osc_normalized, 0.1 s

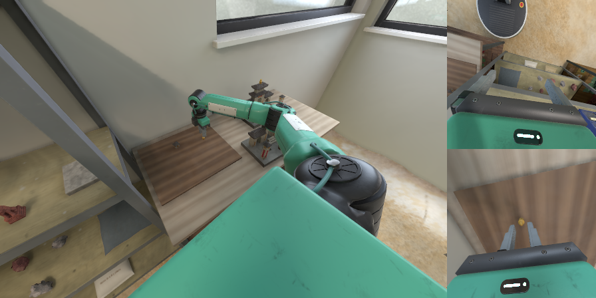R 665 -379 907, 0 0 -100, -100 9 0, 27. L 316 279 1222, 0 0 -100, 0 100 0, 110. Base. Head -41 48. Camera 114 -52 1477, 50 -44 -75, -66 -75 0

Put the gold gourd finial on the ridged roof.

[0.002, 0.004, -0.038, 0.000, 0.000, 0.000, 0.52, 0.000, 0.000, 0.000, 0.000, 0.000, 0.000, -1.00, 0.000, 0.000, 0.000, 0.000, 0.000]
